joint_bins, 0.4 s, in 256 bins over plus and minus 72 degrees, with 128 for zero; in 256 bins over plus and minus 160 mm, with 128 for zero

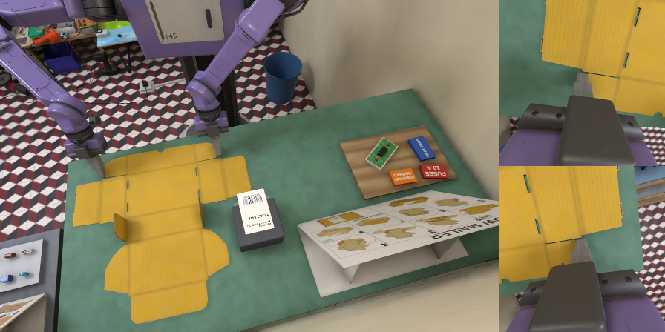R joints 125 81 34 128 -104 -61 65, 463 -316 20, 43 4 -90, 13 -99 2, 0. L joints 128 4 42 124 -90 -55 142, 414 52 19, 42 7 -91, 13 -99 -1, 0. Torso joints 697. Camera 873 140 779, -46 1 -89, 6 100 -2

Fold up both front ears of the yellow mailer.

134 129 131 132 137 119 129 0 133 130 134 128 140 125 120 0 128
